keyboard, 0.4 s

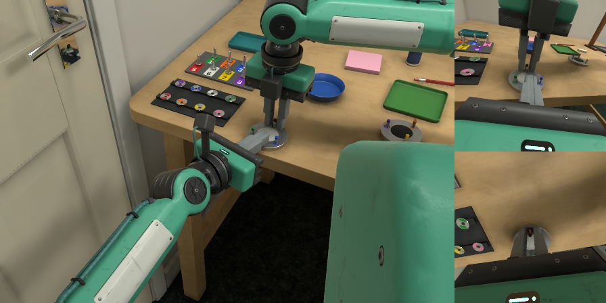R 88 516 649, 0 100 0, 87 0 -48, 14. L 60 518 600, 64 14 76, 76 0 -64, 0. Camera 1339, 0 68 74, 100 0 0

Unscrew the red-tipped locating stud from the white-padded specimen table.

R> a1 w1 e48
